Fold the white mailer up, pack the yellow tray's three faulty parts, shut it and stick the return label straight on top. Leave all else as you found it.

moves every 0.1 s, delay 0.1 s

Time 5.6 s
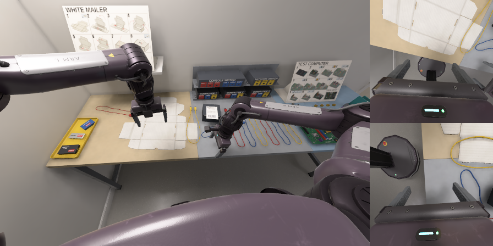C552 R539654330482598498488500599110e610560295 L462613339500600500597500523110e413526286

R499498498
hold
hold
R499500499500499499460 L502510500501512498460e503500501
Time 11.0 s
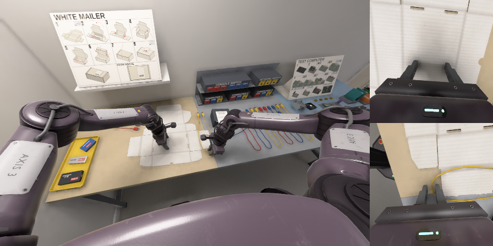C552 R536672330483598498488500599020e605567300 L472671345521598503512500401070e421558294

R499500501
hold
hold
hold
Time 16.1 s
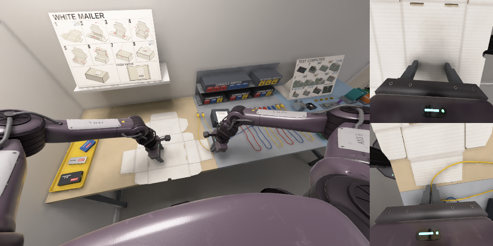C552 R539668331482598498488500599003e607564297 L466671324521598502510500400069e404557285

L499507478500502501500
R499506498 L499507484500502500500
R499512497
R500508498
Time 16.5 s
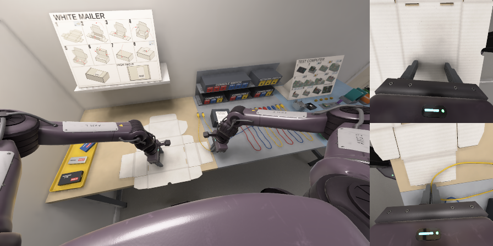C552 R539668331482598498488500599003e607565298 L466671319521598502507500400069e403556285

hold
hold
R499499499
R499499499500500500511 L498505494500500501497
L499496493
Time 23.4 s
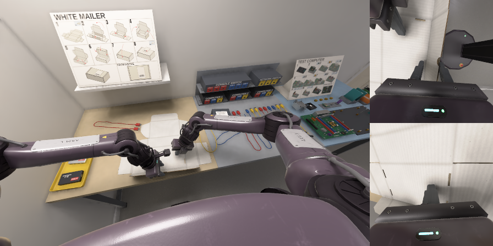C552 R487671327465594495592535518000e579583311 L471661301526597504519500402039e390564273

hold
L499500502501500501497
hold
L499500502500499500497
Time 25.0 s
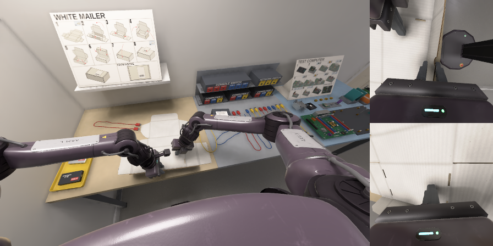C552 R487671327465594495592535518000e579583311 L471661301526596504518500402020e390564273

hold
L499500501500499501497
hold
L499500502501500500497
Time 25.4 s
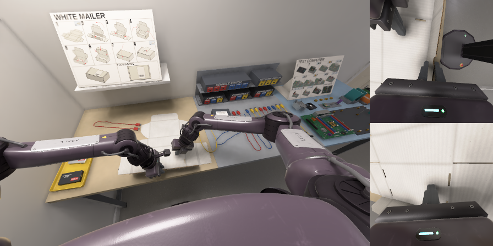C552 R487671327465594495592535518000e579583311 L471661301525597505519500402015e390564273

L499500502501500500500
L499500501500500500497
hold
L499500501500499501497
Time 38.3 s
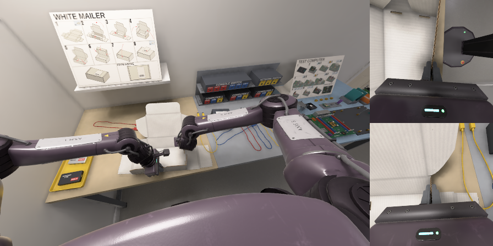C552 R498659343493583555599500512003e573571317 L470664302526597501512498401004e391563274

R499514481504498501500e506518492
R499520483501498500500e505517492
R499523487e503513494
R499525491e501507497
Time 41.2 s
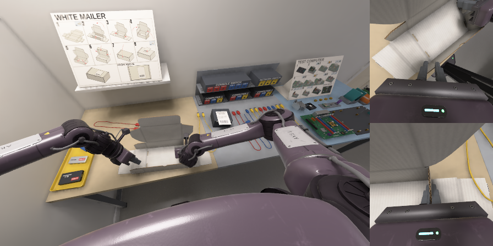C552 R498670337491578561599500514003e577582313 L440649308538593505582469451018e374557250

L470514514486471490500
L471514514487472490500
L475512512490476492500
L481509509492481494500
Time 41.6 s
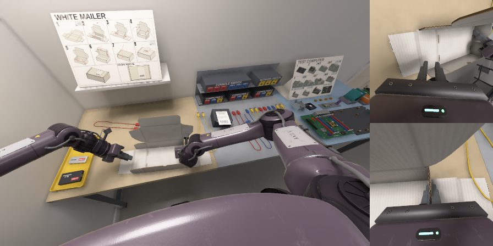C552 R498670337491578561599500514003e577582313 L427655314550586506587450497018e373561246

L490505505495490497500
hold
hold
hold
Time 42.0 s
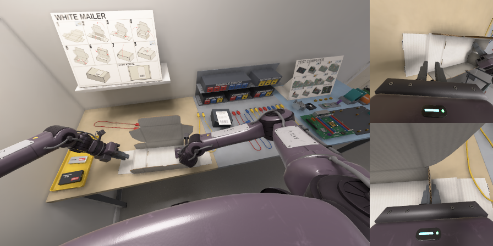C552 R498670337491578561599500514003e577582313 L423658316553585507584447512018e373563245

hold
hold
L501499500
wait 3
L499507514501500496497
L497516528501501491500e513510529
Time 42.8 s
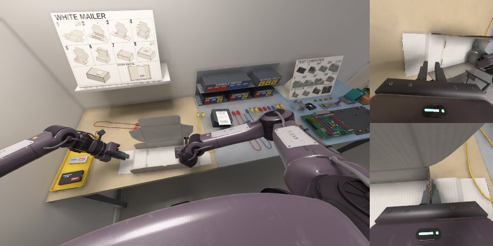C552 R498670337491578561599500514003e577582313 L423657316552585507584447511018e373563245

L496520540501501489500
L496519547502500490500
L502515542501500492497
L509510535501500495500
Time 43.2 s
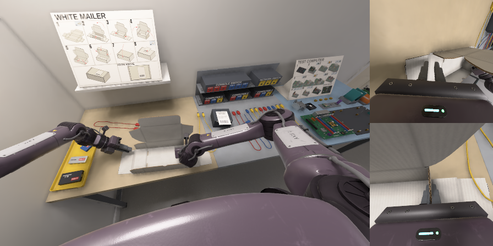C552 R498670337491579561599500514003e577582313 L421665332565576508575434509015e382569261

L519506521501500498497
L526503506501500499500e505502503
L521502489504499501497e486500483
L510501476507499502500e475500467
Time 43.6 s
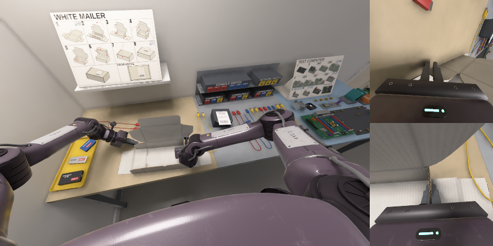C552 R498670336491579561599500514003e577582313 L428668341569572508571430508008e391573271

L507500470509499504500
L511500471509500506500
L517500476508499510500
L521500481507498513500
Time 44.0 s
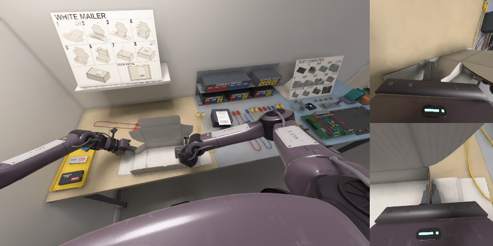C552 R498670337491579561599500514003e577582313 L433669330565574518575434500000e380573255

L524499488505497514500
L525500493504497515500
L525500499504497515500
L524500504503496515500e510503520
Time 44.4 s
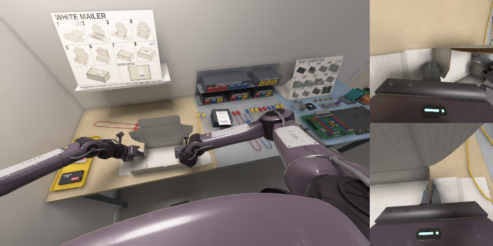C552 R498670337491579561599500514003e577582313 L442669325547584527588452499000e377572250

L523500509502496515500e515502529
L521499513501496515500
L517500517500496513500
L514499519500497511500
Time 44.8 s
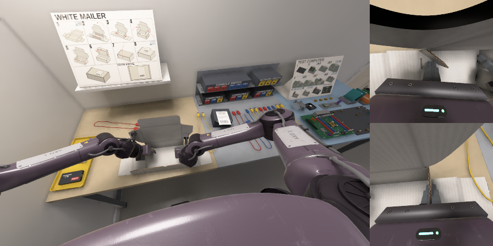C552 R498670337491579561599500514003e577582313 L452669328525591532596473503000e383573261

L508499512500498507500
L502499503
L491499490498500499500
L483497480495501497500
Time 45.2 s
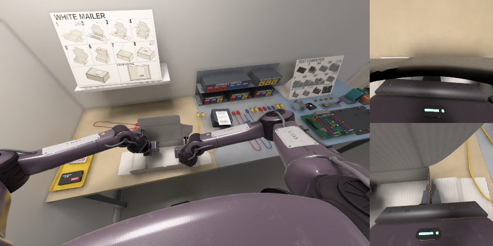C552 R498670336491579561599501514003e576582313 L455668333514593533598484506000e389574269

L475496479494501496500
L470494485493501495500
L468493488492501496500e486487484
L466493487491500498500e489487487
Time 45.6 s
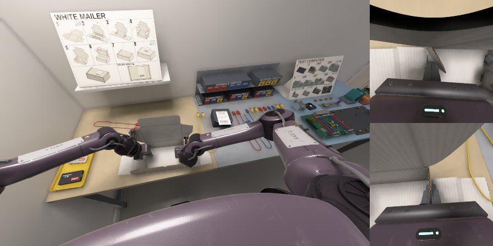C552 R498670337491579561599500514003e577582313 L445667325519595525597478507000e382571260

L464493477489500499500e488486484
L463492464488500500500
L473493452490500501500
L486495446493500501500
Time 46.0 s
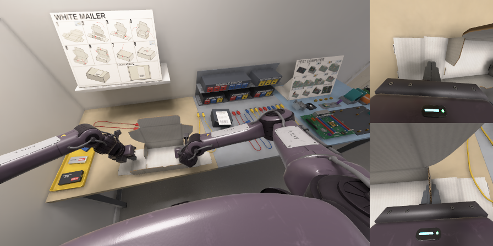C552 R498670337491579561599500514003e577582313 L429663314522597510597478510000e376565252

L502498451496500501500
L517499463
L528499482499500500500
L531500500
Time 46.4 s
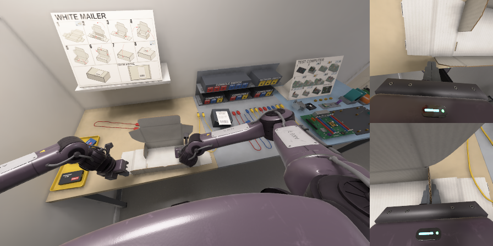C552 R498670337491579561599500514003e577582313 L429662294520598504597479511000e372563240

L520500517e509503527
L505499528
L503499533
L509499534
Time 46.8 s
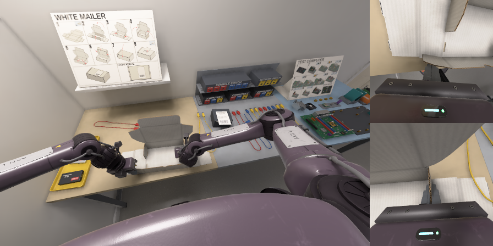C552 R498670337491579561599500514003e577582313 L436662299521598503597479512000e375565249

L519499529
L528499521
L533499510501500498500
L536499499501500497500
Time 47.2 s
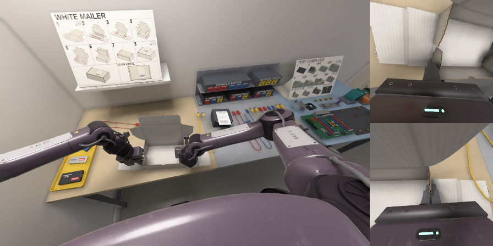C552 R498670337491578562599500513003e577582313 L444662311521598502597479512000e381567261

L531500489
L523500485500500499500e503502504
L512500489500500499500
L503500496
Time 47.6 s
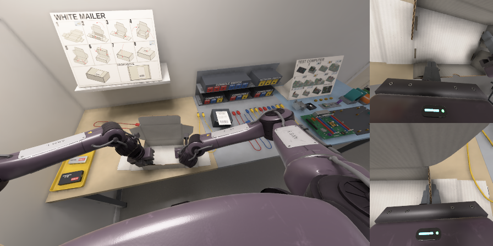C552 R498670337491578561599501514003e576582313 L456662309523597503597477512000e385570265

L492501505500500500500
L481500513500500502500
L472499512499500504500
L468500506499500505500
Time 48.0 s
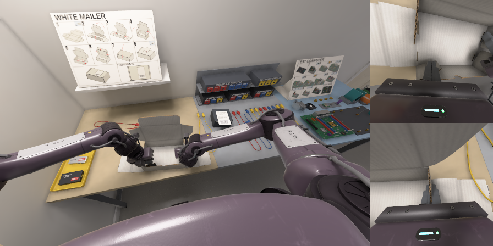C552 R498670337491579561599500514003e576582313 L453662311523597503597477511000e384569264

L467500501500500506500
L466500498499500506500
L467500500499500506500e495492495
L469501503499500506500e497493498
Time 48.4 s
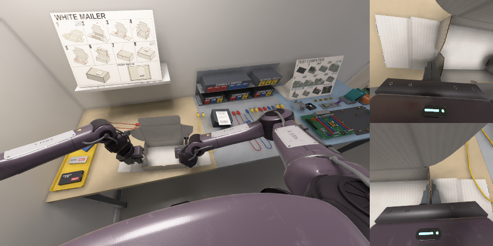C552 R498670337491579561599500514003e577582313 L439662312515599502598485512000e381566261

L481500503500500504500e499496500
hold
hold
hold
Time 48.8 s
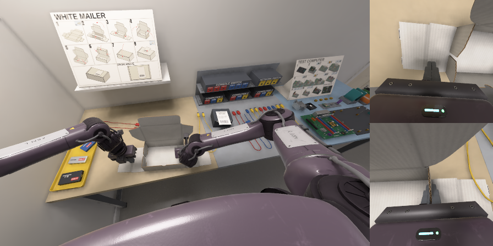C552 R498670337491579561599500514003e577582313 L430662313509600501599491512000e380564260

L484499501500500503540
L465499503499501506540
L451499505499501508540
L445500505499501509540
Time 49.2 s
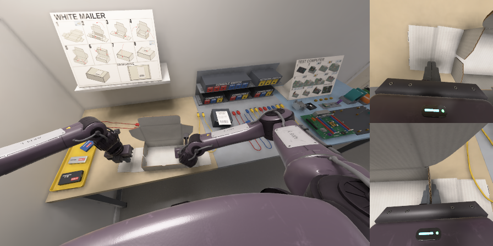C552 R498670337491579561599501514003e577582313 L422662313504600501599495511000e379563258

L451504504499501508540
L461510502499501507530e500499500
L475518501e502502503
L488521501500500502500
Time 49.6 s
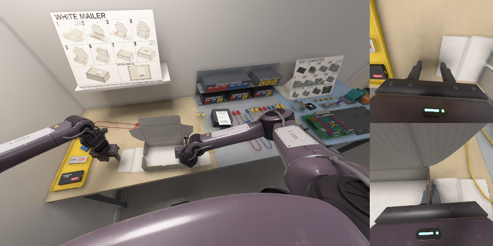C552 R498670337491579561599500514003e577582313 L401664315493600499599507510055e378562256

L496514499
hold
L501500500
hold
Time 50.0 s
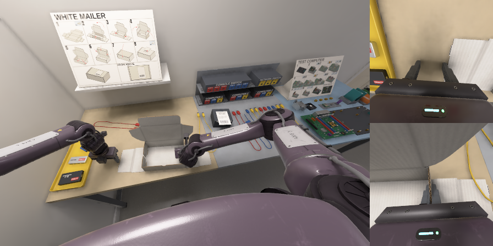C552 R498670337491579561599500514003e577582313 L397670315491600499599509510056e379564257

hold
L502502501
L502504502
L504502502
L507500501
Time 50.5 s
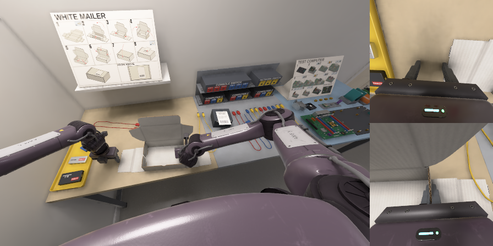C552 R498670337491579561599500514003e577582313 L397671315491600499599509509056e379564258

L508500501
L508499501
L509495501
L509489501
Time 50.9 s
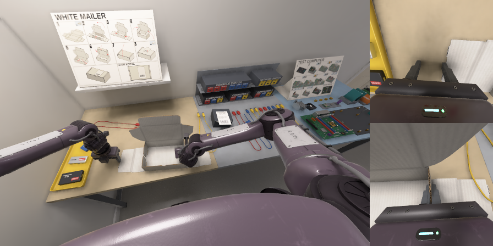C552 R498670337491579561599500514003e577582313 L399671316491600499599509510055e380565259

L511484501501501499500
L513481502
L517480502
L519480502500500498500
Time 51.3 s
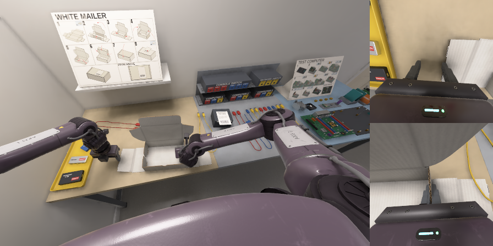C552 R499670337492579561599500513003e578582313 L401666316490599499599510509055e379563258

L522483503
L521486502
L506494501501500495500
L488504500501500493500
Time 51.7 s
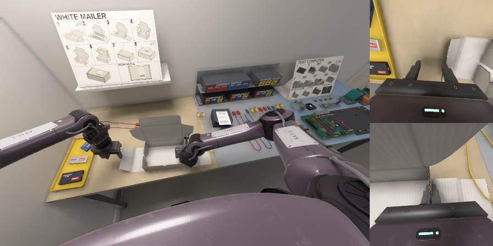C552 R499670337492579561599500513003e577582313 L407657317491600499599509509055e379560259

R501505499 L478515498501500492500
R501503498 L480522498501500492500e496504491
L489525498501500494500
R501503498 L500521499501500495500
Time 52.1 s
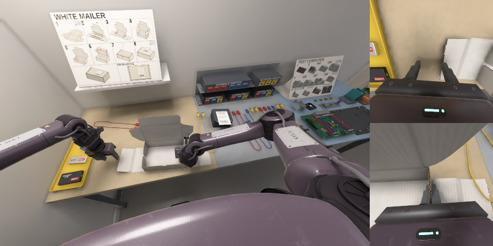C552 R498670336492579561599500514003e577582312 L399663316502600500600498509056e377561253

L510511499501500493500
L515500501501500491500
L515494501501500489500
R500503498501499501500 L516493501501500486500
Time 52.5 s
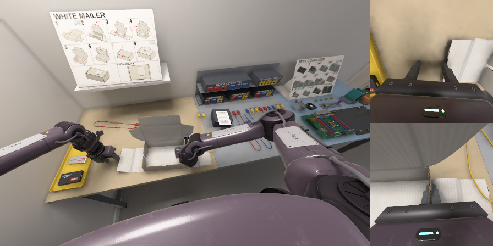C552 R499670336492579561599500513003e578582312 L401669316512599501599488509055e376563251

L517493501502500484500
L519492502504500483500
L521487504506501484500
L521480505507501486500
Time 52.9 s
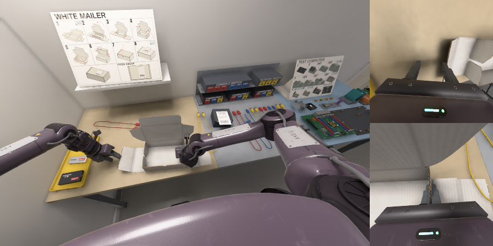C552 R499670336491579561599500513003e578582312 L407665316535594505593465508056e375564248

L524476506507500491500
L526476506507500495500
L527477507507500498500
L529479507507500501500e498493496
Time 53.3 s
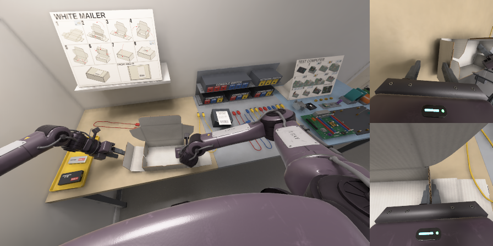C552 R499670336491579561599501513003e578582312 L416656319548586514587451502056e373563242

L531483507508499503500
L532486508508499504500
L533491508508499506500
L533497509508498508500
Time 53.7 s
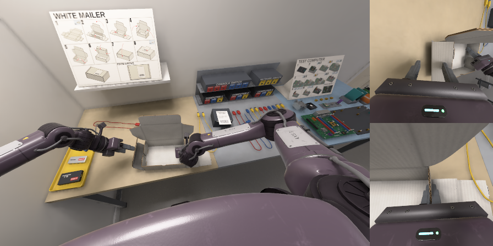C552 R499669337491579561599500514003e578582312 L429648322545586524589454497056e372561240

L532507508509496510500
L529515508511495511500
L521519506510495513500
L512521504508494515500
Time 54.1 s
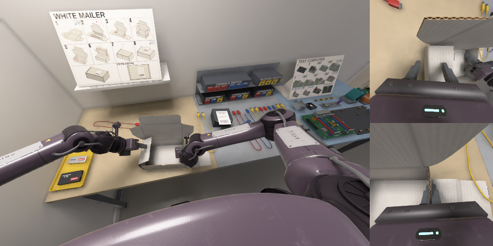C552 R499669337491579561599500514003e577582312 L443650326531587538595468496056e374565246

L505522503507493515500
L501523501506493515500
L497521500505493514500
L495518499504493512500e513510516
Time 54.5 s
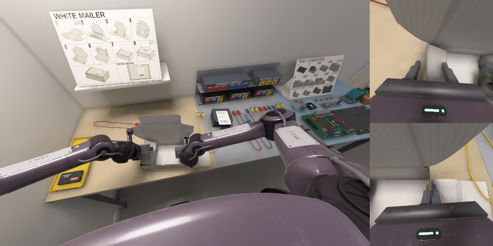C552 R499669336491579561599500514003e577582312 L446659328508586550599489503056e379571255

L495511499502496507500
L498504499501499502500
L498501499
hold
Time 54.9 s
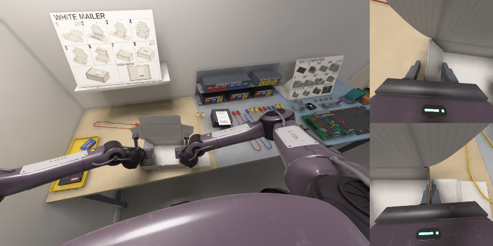C552 R498670336491579561599500514003e577582313 L445665328495585553600500509056e382575258

hold
hold
L499500500
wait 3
L498500500501500501497
